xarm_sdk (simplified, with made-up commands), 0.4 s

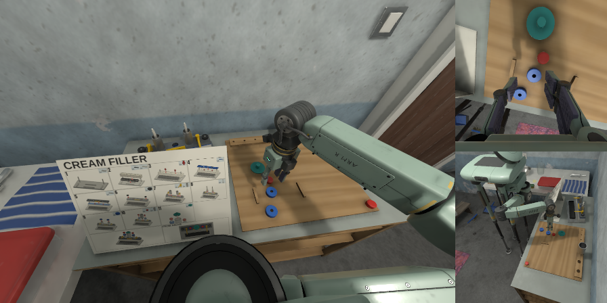R 517 -201 882, 1 0 -100, 28 -96 0, 52. Base. Head -7 47. Camera 235 -10 1341, 68 -9 -73, -13 -99 0
arm.set_servo_cartesian([517.4, -200.8, 882.0, 179.9, -0.4, 16.3])
arm.set_gripper_position(368)
base.move(0.0, 0.0, 0.0)
head.move(-7.2, 47.0)

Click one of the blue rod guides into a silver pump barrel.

arm.set_servo_cartesian([507.1, -211.5, 852.6, 180.0, 0.1, 15.7])
base.move(0.0, -0.1, 0.0)
head.move(-7.1, 47.0)
